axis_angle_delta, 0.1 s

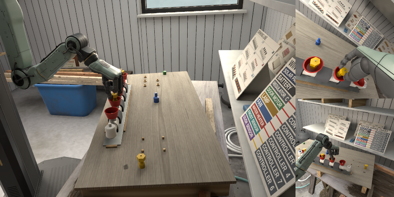R 444 -182 852, 0 0 -100, 88 -48 0, 0, tips 3 42 149, 36 67 150, 8 54 84, -14 50 74. Base. Camera 396 -1098 1264, 19 88 -44, 97 -24 -7

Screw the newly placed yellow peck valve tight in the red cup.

position: 0.0 0.0 0.0; thumb: 0.8 0.6 0.0; index: -0.4 -0.6 -0.2; middle: 0.0 0.0 0.0; ring: 0.0 0.0 0.0
base: 0.0 0.0 0.0
